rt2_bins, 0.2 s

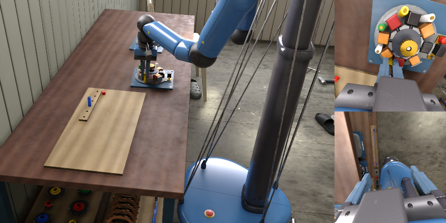R 179 -493 108, 0 0 -100, -94 -33 0, 94. L 457 -63 57, 1 0 -100, -98 -20 -1, 11. Base. Camera 110 1288 783, 15 -82 -55, -98 -21 5

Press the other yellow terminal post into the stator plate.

0 128 128 128 128 128 128 0 128 128 127 127 128 126 199 128 128 128
